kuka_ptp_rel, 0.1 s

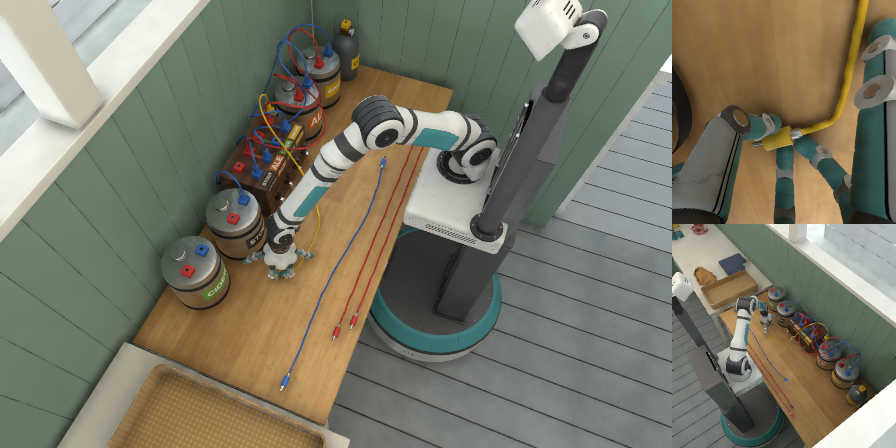R joints -45 50 93 -3 30 -74, 487 415 14, 9 5 -99, -52 86 0, 20, tips 0 -18 146, 103 -33 138, 10 15 145, -9 14 146, -105 -34 136. Torso joints 667. Base. Camera 65 958 1395, 20 -47 -86, -92 -38 0

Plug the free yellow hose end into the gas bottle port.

GRIP(36.5)
SET_index({index_x 4.5, index_y -1.9, index_z -3.9})
SET_middle({middle_x 1.4, middle_y 1.6, middle_z 0.3})
SET_little({little_x -1.9, little_y -0.6, little_z -1.8})
